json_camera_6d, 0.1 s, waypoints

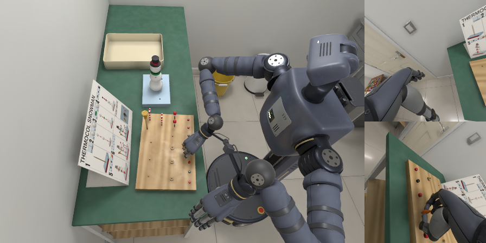R 30 156 1172, -36 41 84, -61 58 -54, 1, tips 17 34 106, 19 57 108, 6 44 67, -10 40 59, -21 40 54. L 82 263 721, -7 54 84, 87 -37 31, 96, tips 15 12 123, 21 -106 124, 4 -106 125, -13 -107 122, -28 -104 102. Base. Camera 1090, 7 -54 -84
{"right": {"position": [0.030, 0.156, 1.172], "rotation": [0.711, 0.702, -0.042, -0.606, 0.582, -0.542], "gripper": 0.001, "thumb": [0.017, 0.034, 0.106], "index": [0.019, 0.057, 0.108], "middle": [0.006, 0.044, 0.067], "ring": [-0.010, 0.040, 0.059], "little": [-0.021, 0.040, 0.054]}, "left": {"position": [0.082, 0.263, 0.721], "rotation": [-0.480, -0.758, 0.442, 0.874, -0.371, 0.313], "gripper": 0.096, "thumb": [0.015, 0.012, 0.123], "index": [0.021, -0.106, 0.124], "middle": [0.004, -0.106, 0.125], "ring": [-0.013, -0.107, 0.122], "little": [-0.028, -0.104, 0.102]}, "base": [0.000, 0.000, 0.000]}

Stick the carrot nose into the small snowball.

{"right": {"position": [0.030, 0.152, 1.165], "rotation": [0.711, 0.702, -0.041, -0.605, 0.582, -0.543], "gripper": 0.000, "thumb": [0.017, 0.036, 0.105], "index": [0.019, 0.053, 0.106], "middle": [0.006, 0.044, 0.066], "ring": [-0.010, 0.040, 0.059], "little": [-0.021, 0.040, 0.053]}, "left": {"position": [0.083, 0.263, 0.721], "rotation": [-0.480, -0.758, 0.442, 0.874, -0.371, 0.313], "gripper": 0.096, "thumb": [0.015, 0.012, 0.123], "index": [0.021, -0.106, 0.124], "middle": [0.004, -0.106, 0.125], "ring": [-0.013, -0.107, 0.122], "little": [-0.028, -0.104, 0.102]}, "base": [0.000, 0.000, 0.000]}
